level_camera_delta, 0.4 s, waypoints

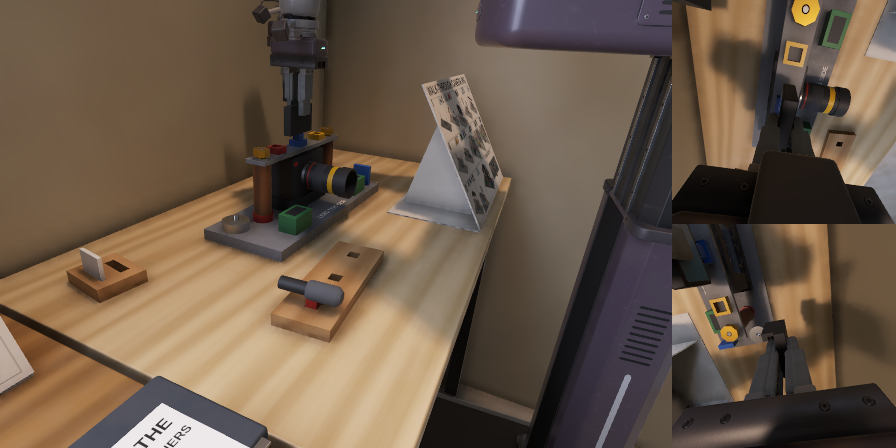R -93 92 974, 0 100 0, -89 0 45, 10. L -66 122 824, 0 100 -1, 90 0 -45, 15. Base. Camera 331, 2 40 92, 100 -5 0

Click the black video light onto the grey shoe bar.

R499500501500500500490 L499498501500500500485 B500500500
